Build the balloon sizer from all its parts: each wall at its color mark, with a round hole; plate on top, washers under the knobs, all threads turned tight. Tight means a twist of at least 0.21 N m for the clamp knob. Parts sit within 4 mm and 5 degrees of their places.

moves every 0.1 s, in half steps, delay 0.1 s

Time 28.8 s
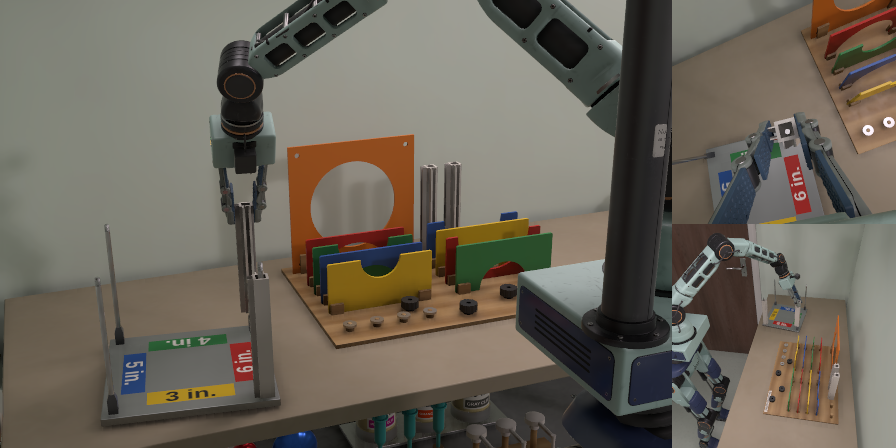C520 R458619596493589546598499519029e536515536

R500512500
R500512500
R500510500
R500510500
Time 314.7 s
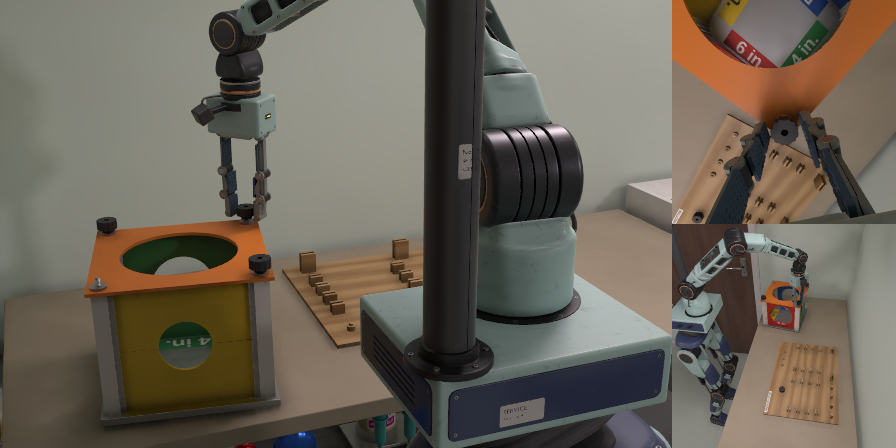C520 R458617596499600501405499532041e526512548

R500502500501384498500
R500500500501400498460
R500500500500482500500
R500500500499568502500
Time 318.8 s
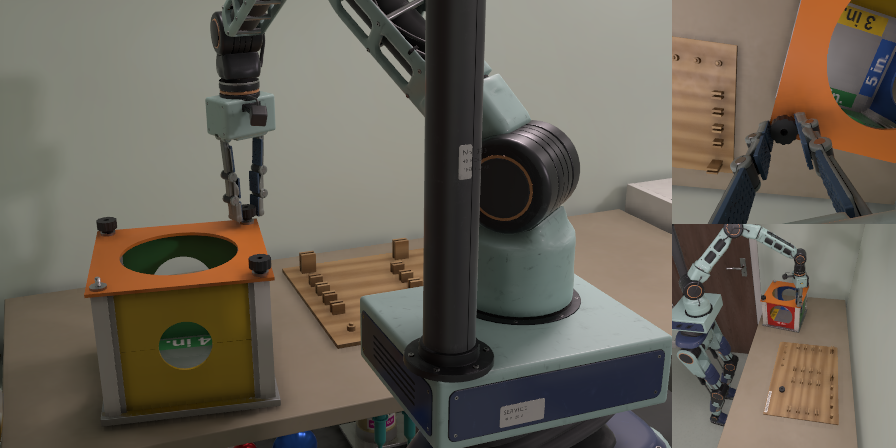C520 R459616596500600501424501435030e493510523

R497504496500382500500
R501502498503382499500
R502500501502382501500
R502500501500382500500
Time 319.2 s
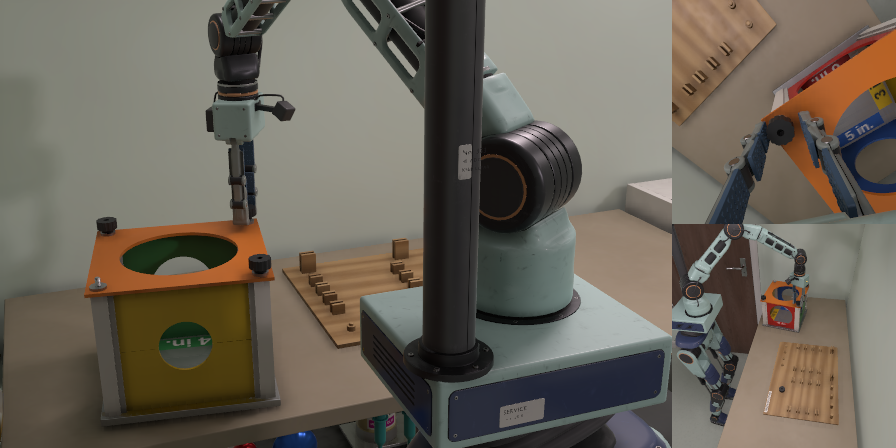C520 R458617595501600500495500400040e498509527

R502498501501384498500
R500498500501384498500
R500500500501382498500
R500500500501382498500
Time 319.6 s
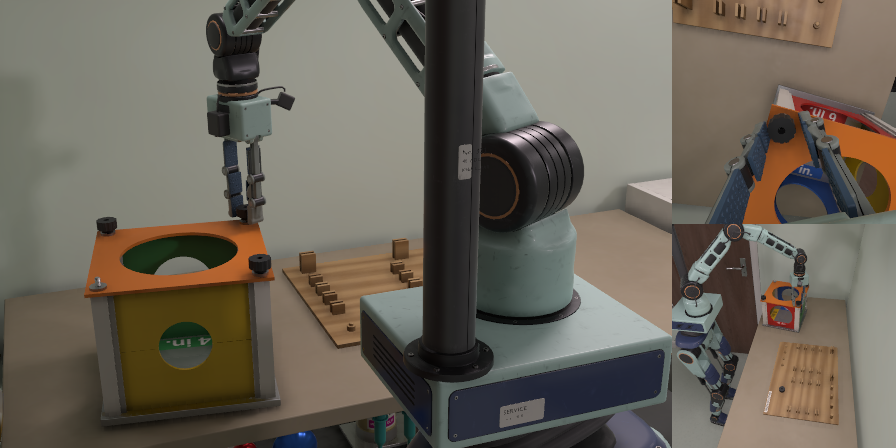C520 R458617595501600500574499433040e503508531

R500500500500384500500
R502500501500384500500
R502500501501382498500
R500500500501382498500
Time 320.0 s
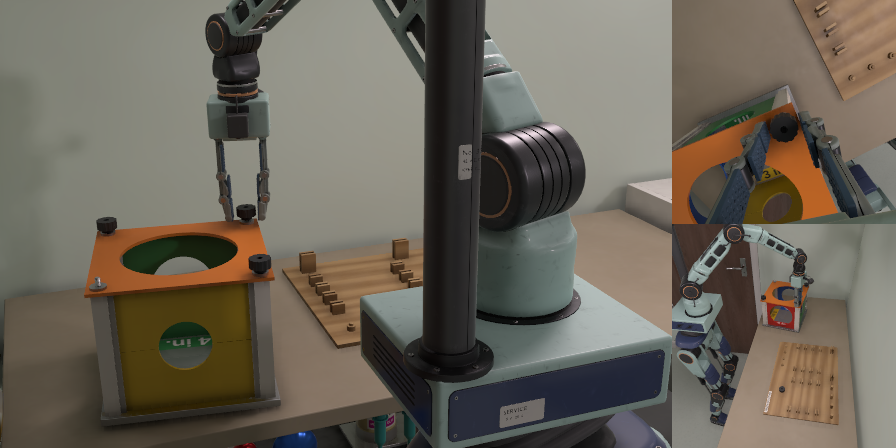C520 R459617595501600501599499515040e509507534

R500500500501384498500
R502500501501384498500
R500500500501382498500
R500500500501384498500
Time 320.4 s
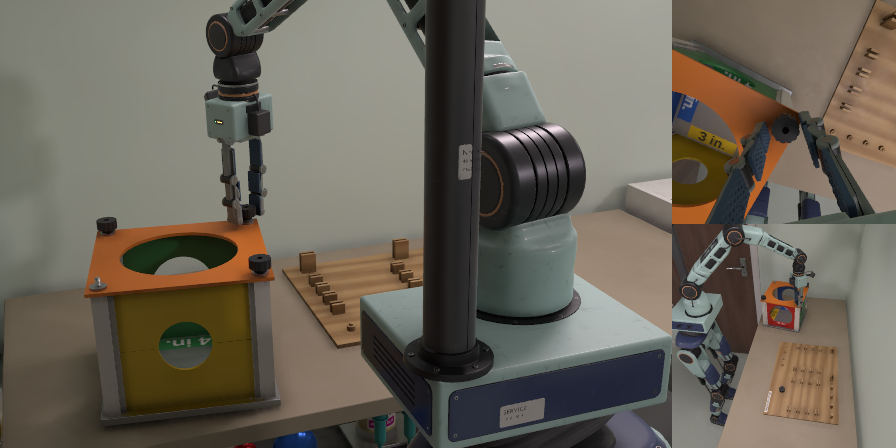C520 R459617595501600502551498586040e514507538

R500500500501384498500
R502500501499384497500
R502500501499382497500
R499500502501382498500
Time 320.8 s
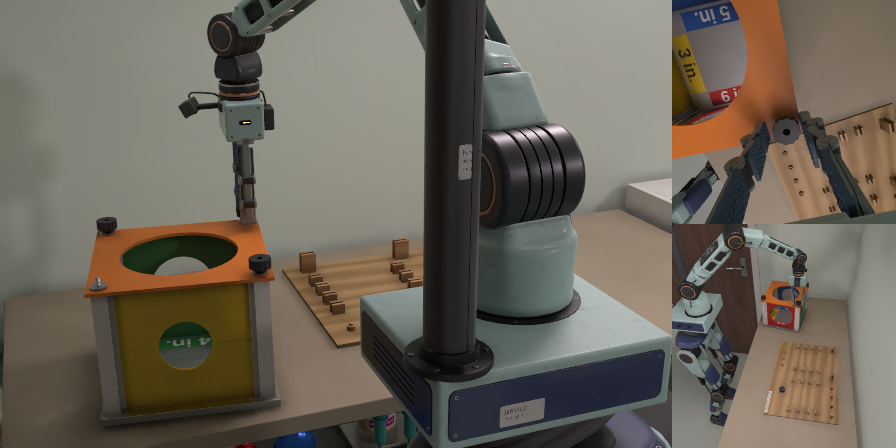C520 R459617595500600502465498594040e519508542

R500500500501382498500
R500498500500382500500e530516529
R499500502500384500500
R501500503501384498500
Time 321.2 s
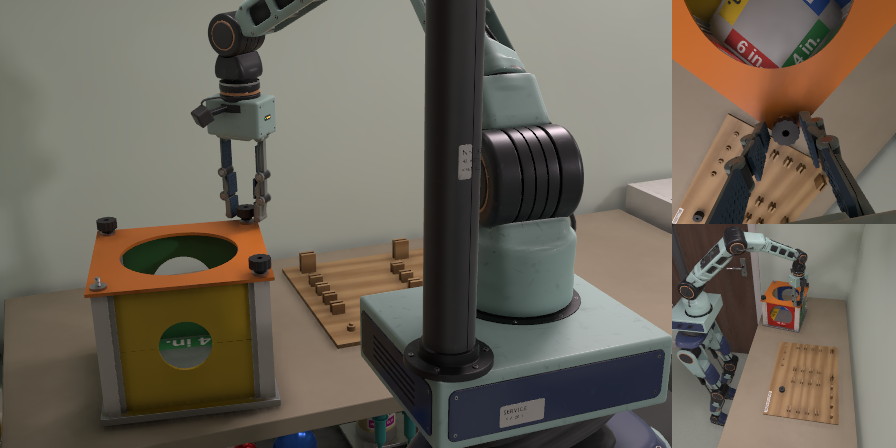C520 R458617595499600501405499532040e525511548

R500500500501382498500
R500500500501400498460
R500502500500482500500
R500500500499570502500
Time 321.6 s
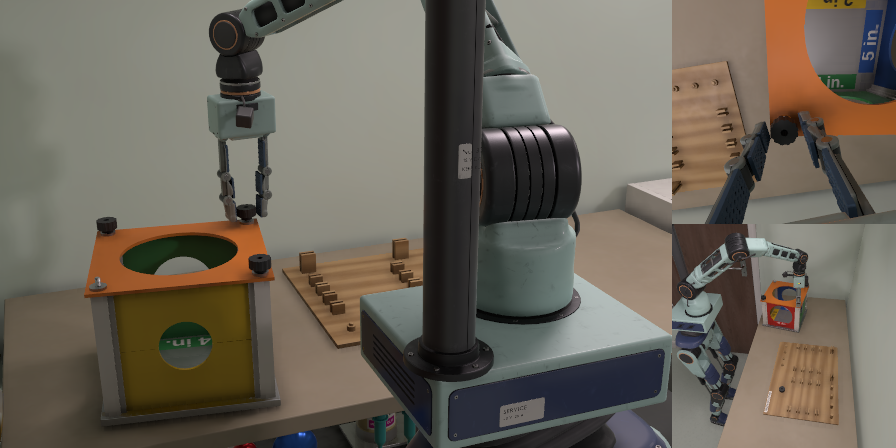C520 R459617596500600500413500451040e530515553

R499500497499610502500
R501500498499618502500
R501500498499618502500
R501500498499618502500
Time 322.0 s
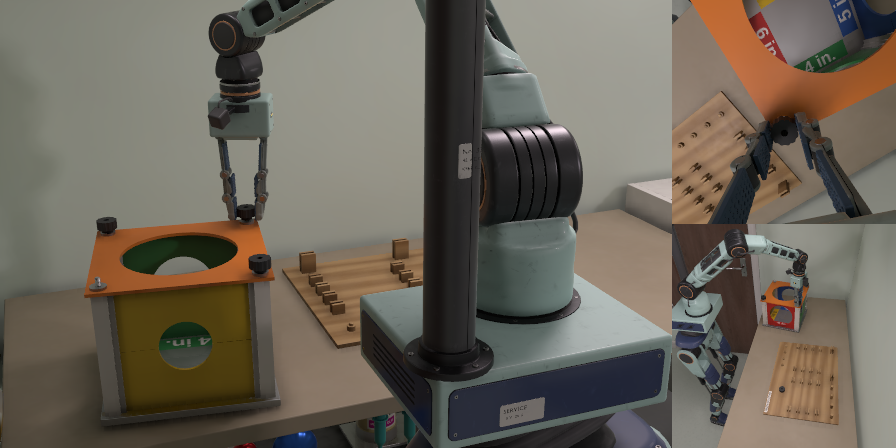C520 R458617596499600501401499516030e526512549

R501500498499618502500
R501500498499618502500
R501500498501616503500
R502500496501616503500
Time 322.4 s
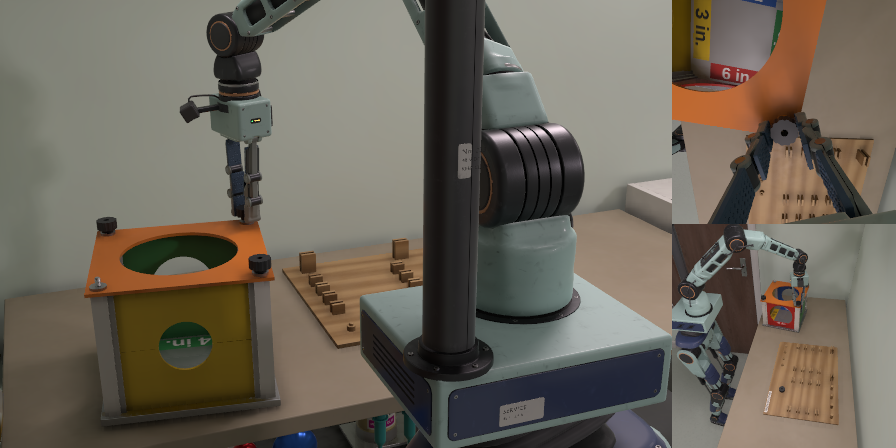C520 R458617596500600501450499587030e520509544

R502500496501618503500
R502500496499618502500
R503500495500618500500
R501502494500616500500
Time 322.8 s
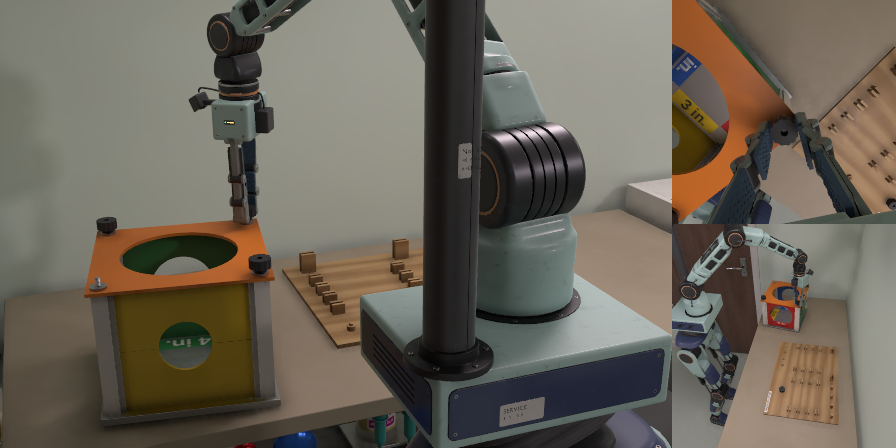C520 R458617596500600502536498593030e515507539

R501502494497618501500
R501502494497618501500
R501502494497618501500
R499502493497616501500
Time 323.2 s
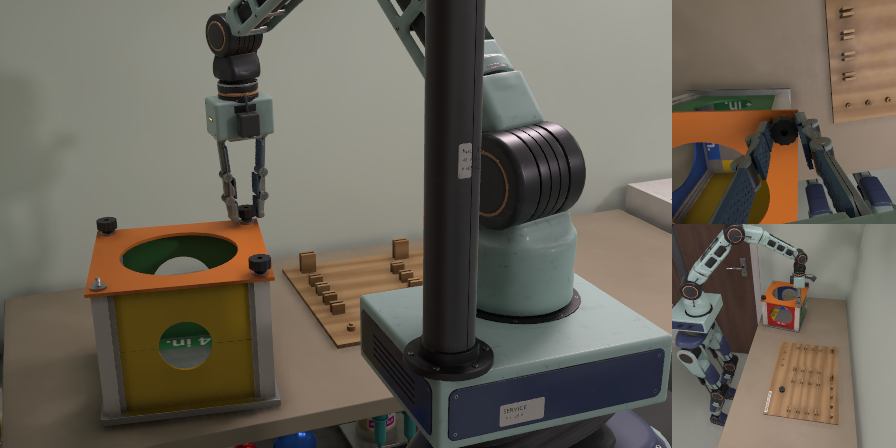C520 R459617596501600502595498531030e509507535

R499502493499618502500
R499502493499616502500
R499502493498616504500
R497502492496618503500
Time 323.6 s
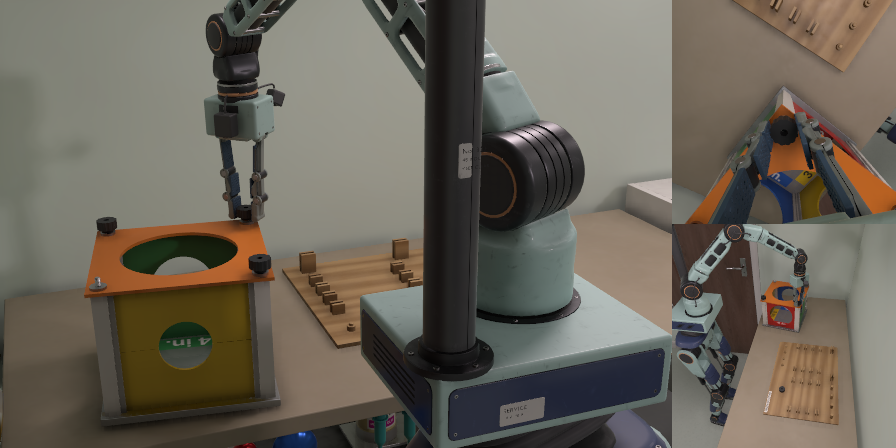C520 R459617596502600501585499447030e503508531

R497502492497618501500
R497502492497618501500
R497504492497616501500
R497504492497616501500
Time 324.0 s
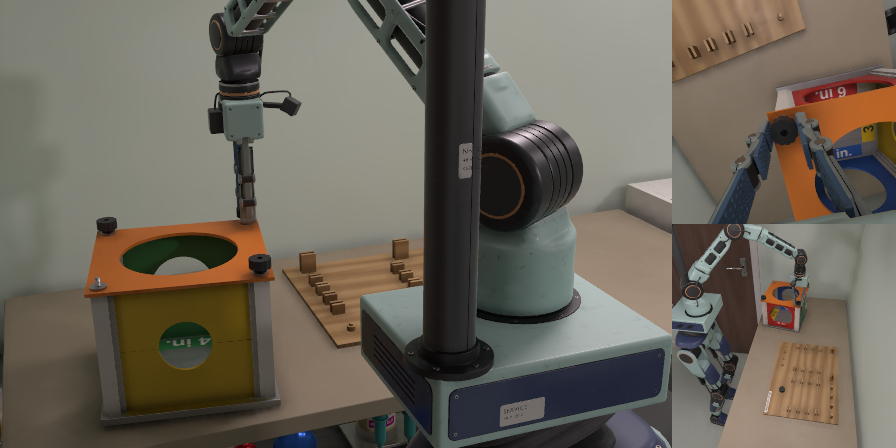C520 R459617596501600500512500401030e499508528

R497504492497618501500
R497504492497610501500
R497504492497570501500
hold
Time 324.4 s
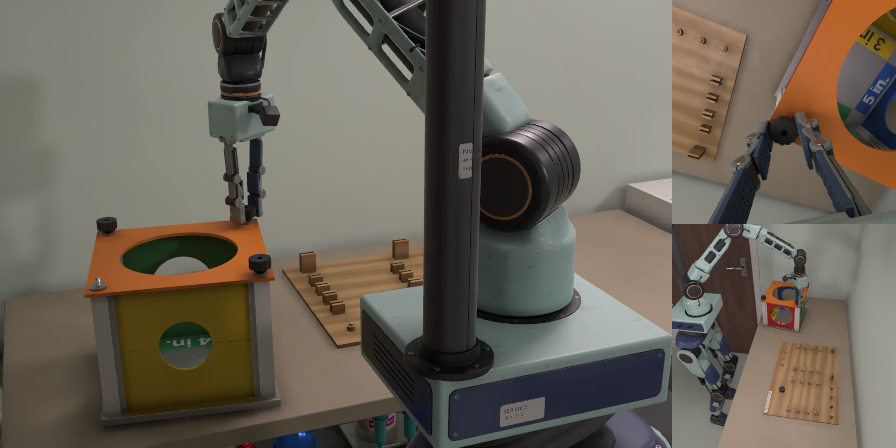C520 R459617596500600501433500426030e494510523

hold
hold
R500500500500500500500
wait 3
R497502496498450499510
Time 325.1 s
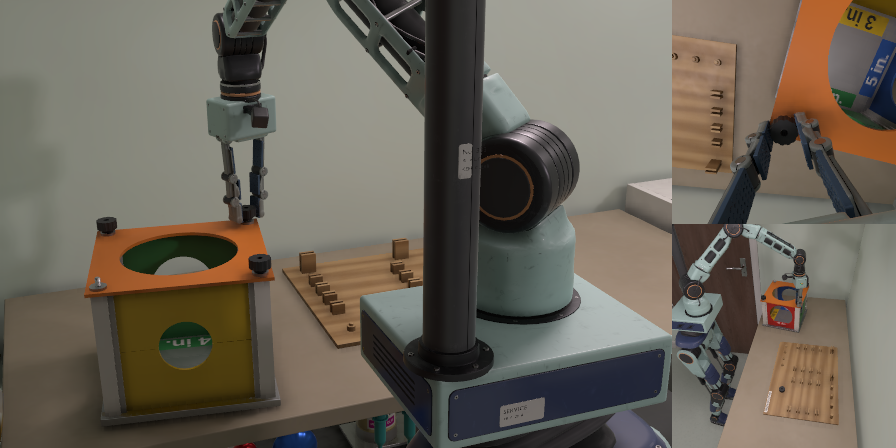C520 R459617596500600501425501434030e493510523

R498502495498400499500
R498502495501382498500
R501500498503382499500
R501498498501382498500
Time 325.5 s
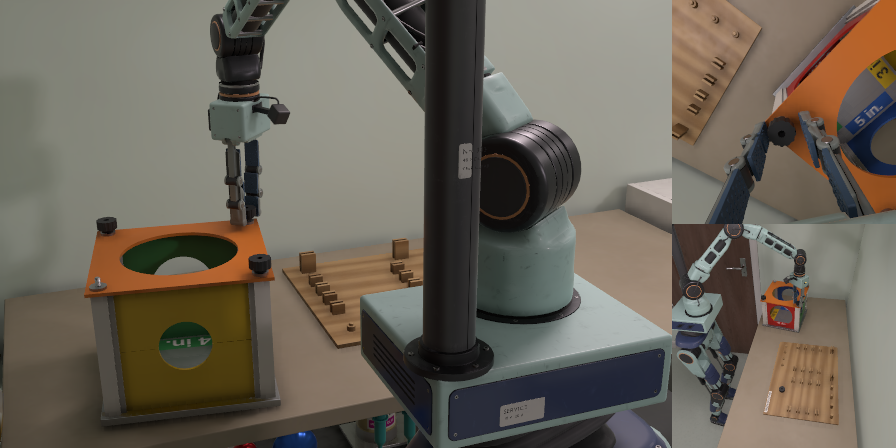C520 R459617596500600500473501404040e496509525

R502498501501382498500
R499498502501384498500
R500500500501384498500
R500500500501382498500
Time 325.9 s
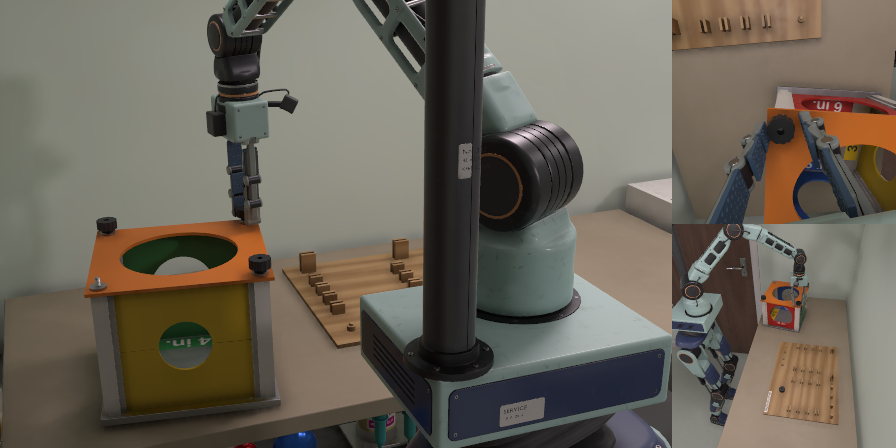C520 R459617595501600501558500418040e501507529

R502500501501382498500
R502498501501384498500
R500500500500384500500
R499500502500384500500
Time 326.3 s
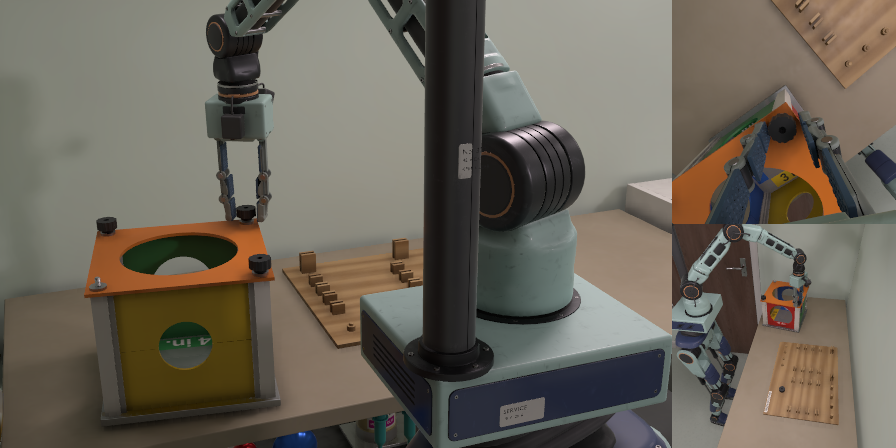C520 R459617595501600502600499494040e507506532

R499500502501382498500
R500500500501384498500
R500500500501384498500
R502500501503382499500
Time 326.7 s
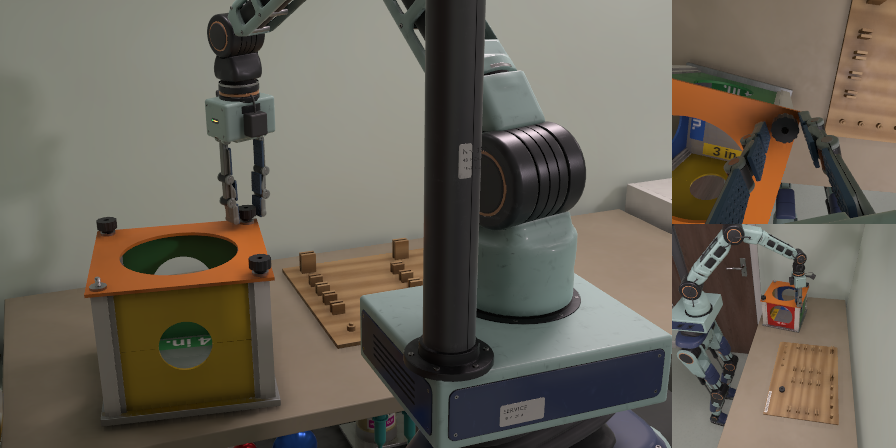C520 R459617596500600502569498573040e512507537

R502500501503382499500
R500500500501382498500
R500500500501384498500
R500500500501384498500
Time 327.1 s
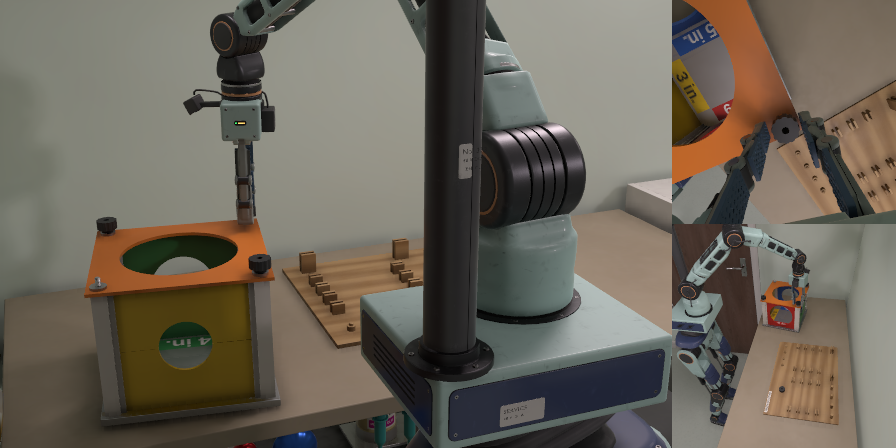C520 R459617596499600502486498599040e518507541

R501498498501382498500
R500500500501382498500
R501500503501384498500
R502500501502384496500
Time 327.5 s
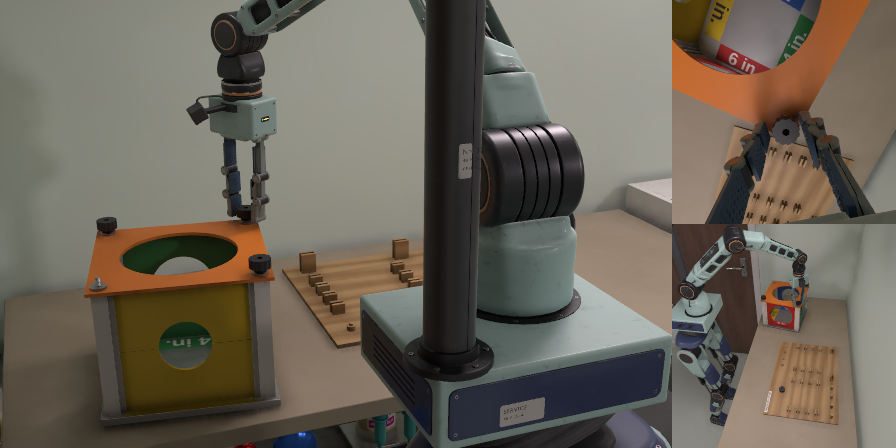C520 R459617595498600501415498552040e523510546

R500500500503384499500
R500500500501384498500e527522527
R502500501501400498460
R499500502500480500500
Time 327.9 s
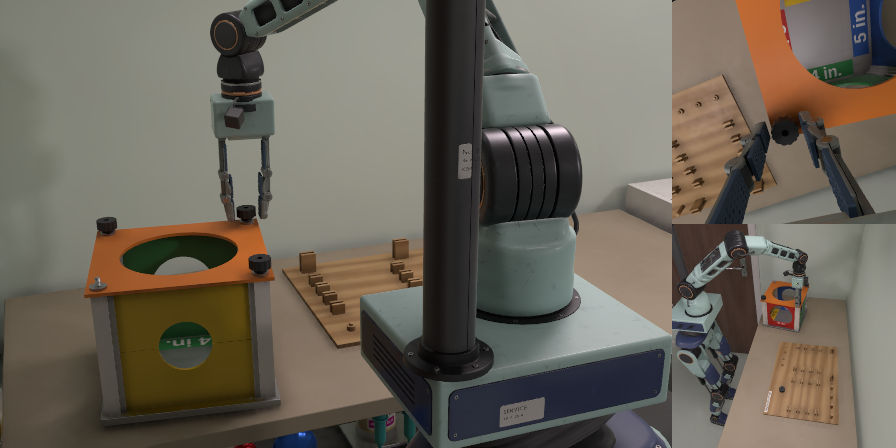C520 R459617595499600500405499467040e528514551

R498500499499568502500
R500500500499610502500
R500500500499618502500
R500500500499618502500
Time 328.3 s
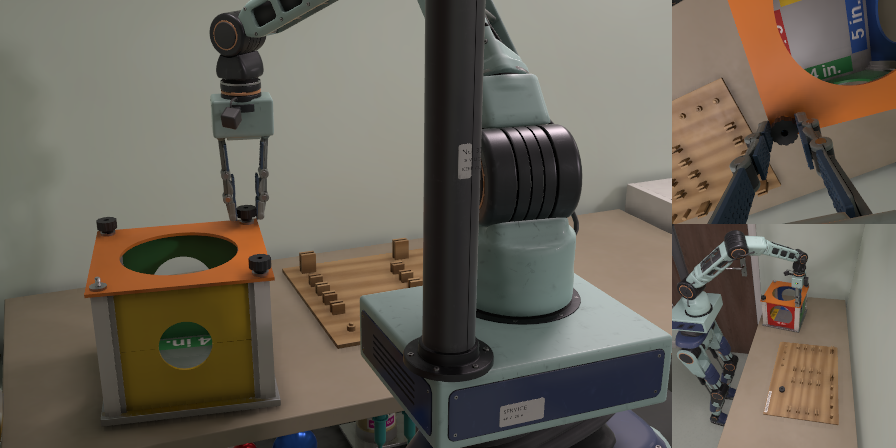C520 R458617595499600500400499494031e527513550

R502500501498618504500
R503500499498618504500
R503500499501618503500
R503500499501618503500
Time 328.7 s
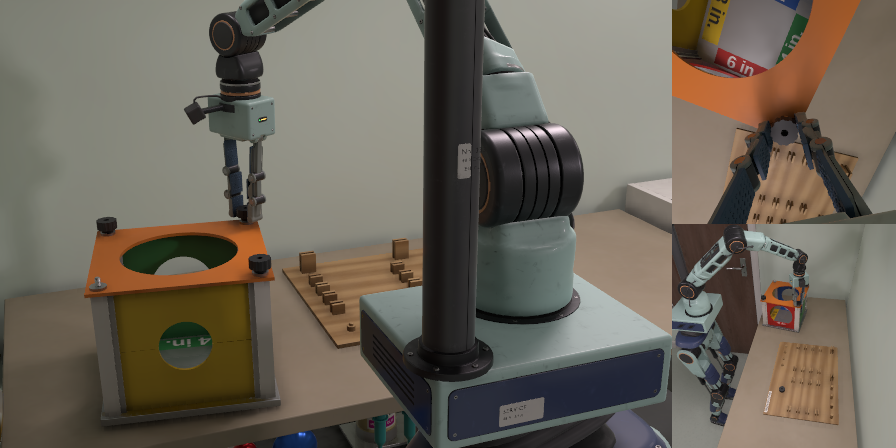C520 R458617596499600501432499573030e522510545

R504502497499616502500
R504502497499618502500
R504502497499618502500
R504502496497618501500
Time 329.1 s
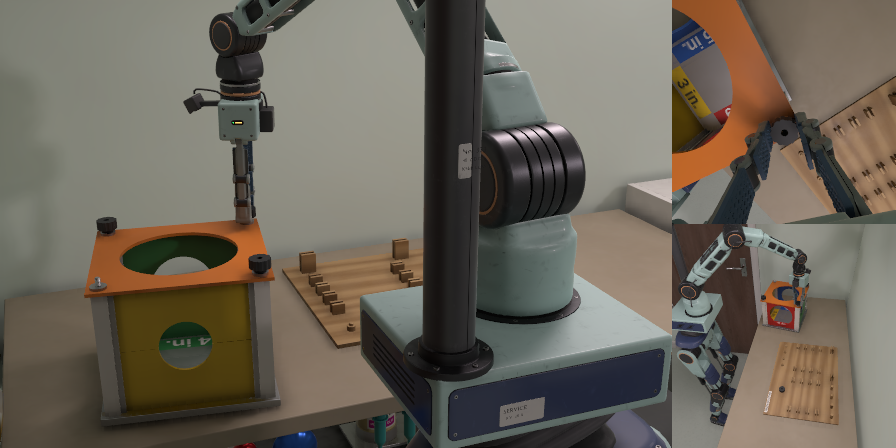C520 R458617596499600502514498599030e516507540

R503502495497616501500
R503502495497616501500
R504502493497618501500
R502502492496618503500
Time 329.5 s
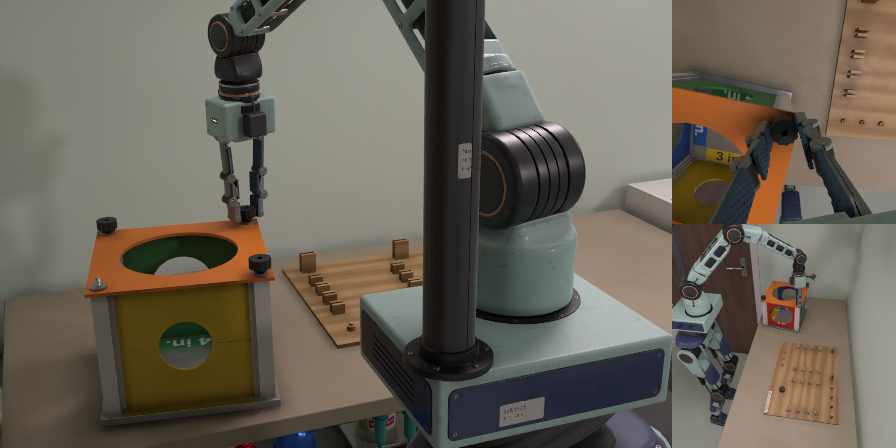C520 R458617596500600503585498552030e511506535

R502502492496618503500
R502502492496618503500
R500502491496618503500
R500502491496616503500
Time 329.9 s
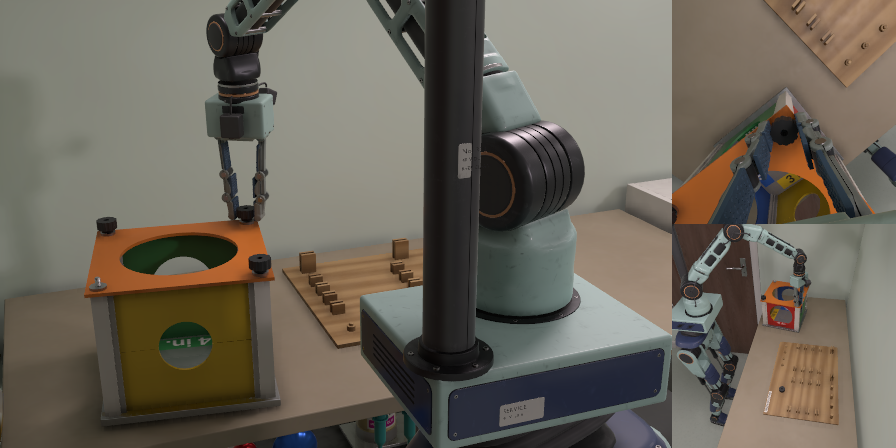C520 R459617597501600503594500466030e505507531

R500504491496618503500
R497504492496618503500
R497504492496616503500
R497504492497618501500
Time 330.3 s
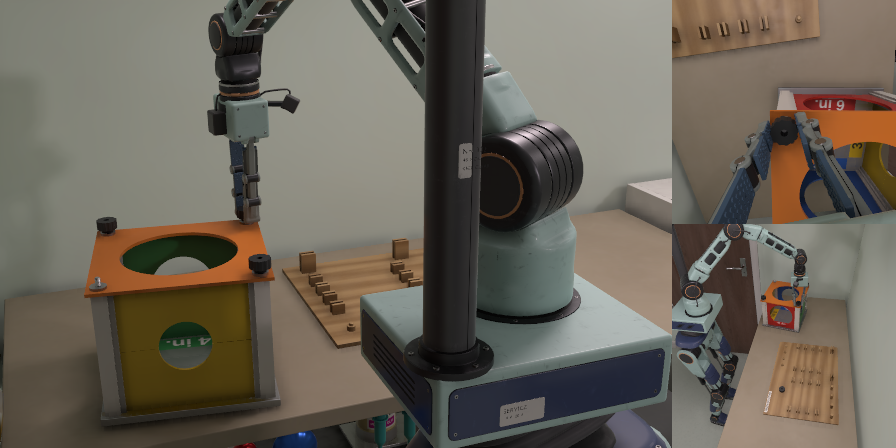C520 R459617596501600501533501406030e500508528

R497504492497618501500
R496504494497616501500
R496504494496608503500
R496504494496568503500
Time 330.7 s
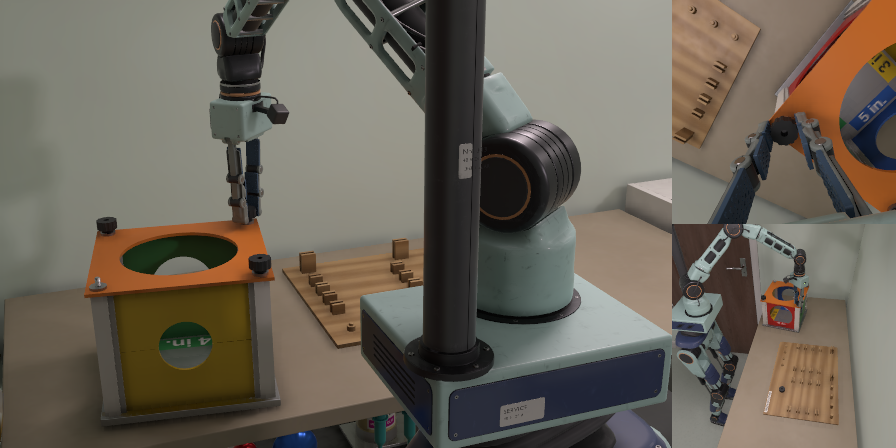C520 R459617596500600501448501414030e494510524

R496504494497524501500
hold
hold
R500500500500500500500
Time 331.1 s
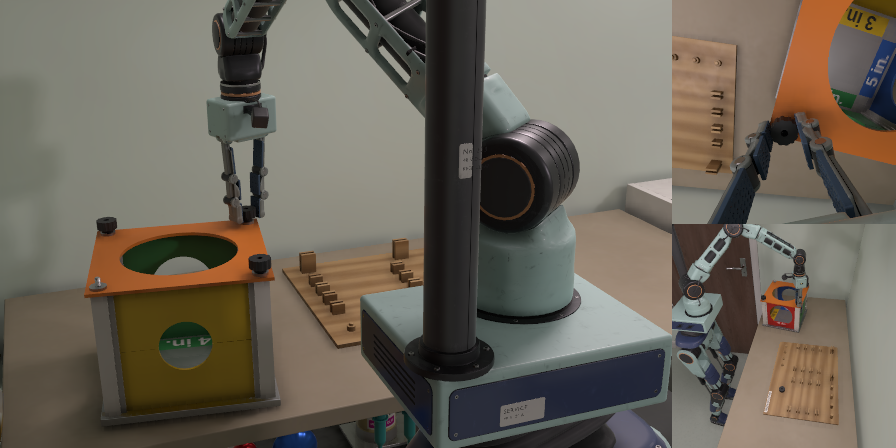C520 R459617596500600501424501435030e492510522

hold
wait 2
R499502497498448499510
R497504496498398499500
R497504496500382500500
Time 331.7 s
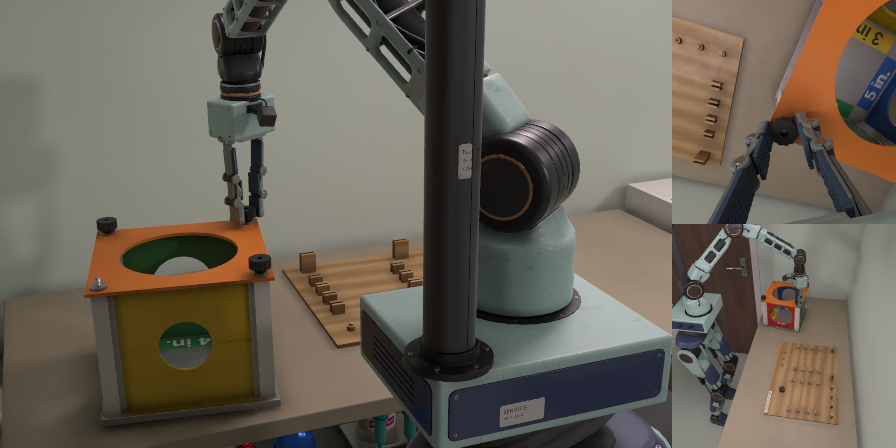C520 R459617596500600500444500417034e493510523

R498500499501382498500
R500498500501382498500
R502500501501382498500
R502500501501382498500
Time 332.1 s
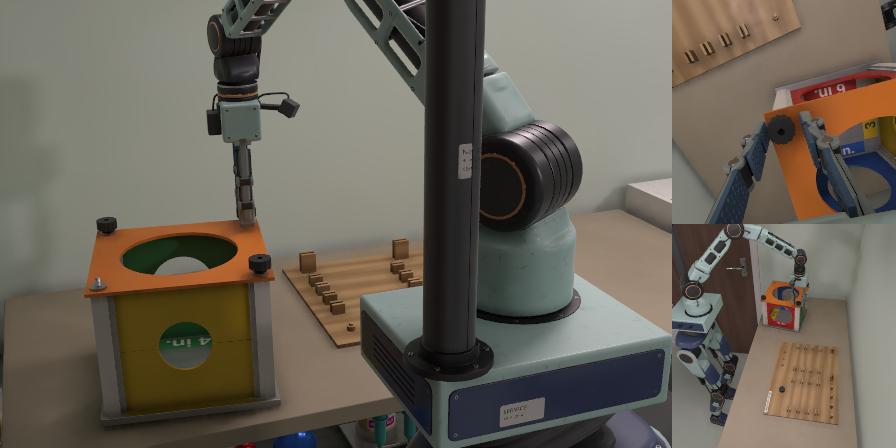C520 R459618596501600500529500404041e498509527

R500500500500382500500
R499498502500382500500
R501498503501382498500
R502500501501382498500
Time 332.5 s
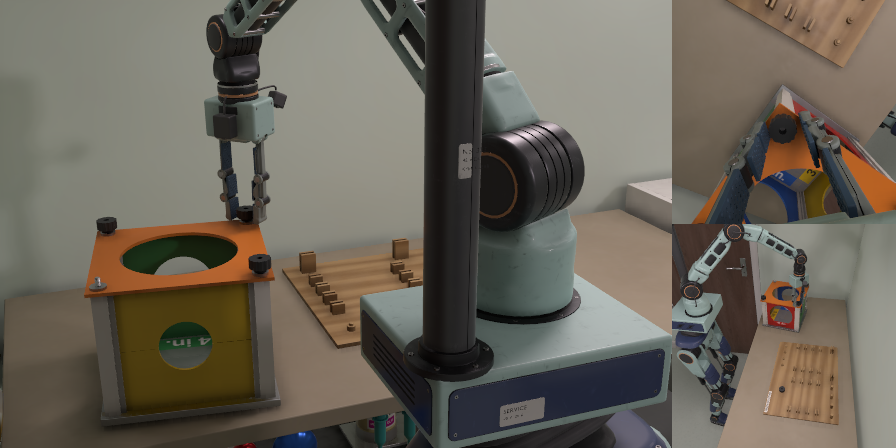C520 R459617596501600501593499462041e504507531

R501500498501382498500
R500500500501382498500
R500500500501380498500
R499500502501382498500
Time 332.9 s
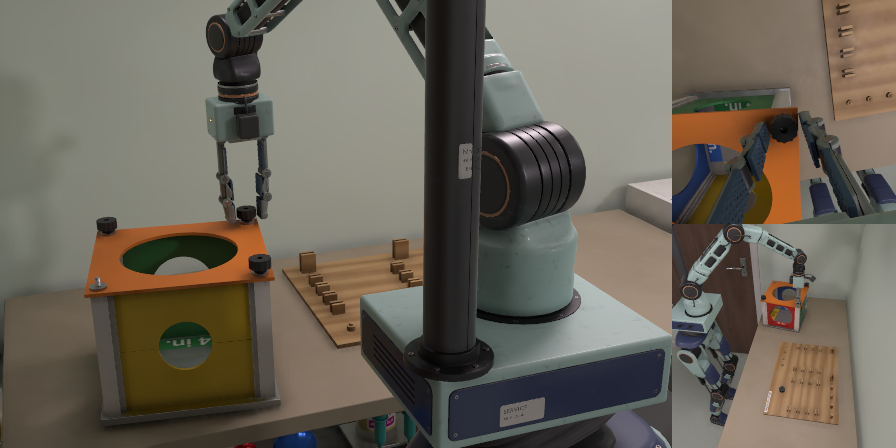C520 R459618596501600502587498548041e509507534

R499500502501382498500
R500500500501382498500
R502500501501382498500
R502500501501384498500
